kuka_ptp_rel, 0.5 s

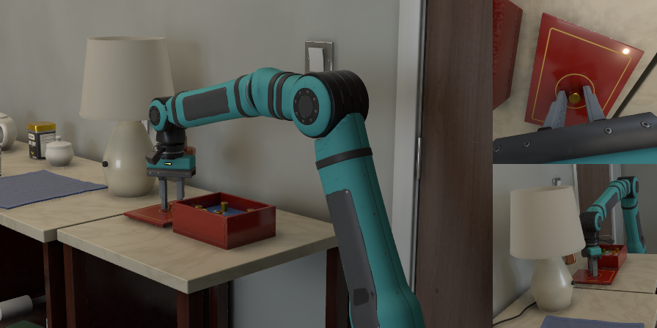R joints -10 16 87 0 77 50, 804 137 30, 0 0 -100, 64 77 0, 29. Camera -1001 884 540, 87 -46 -21, -47 -88 0

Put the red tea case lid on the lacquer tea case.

PTP_REL {A1 -0.06, A2 -0.15, A3 0.35, A4 -0.20, A5 -0.58, A6 0.11}
GRIP(0.0)
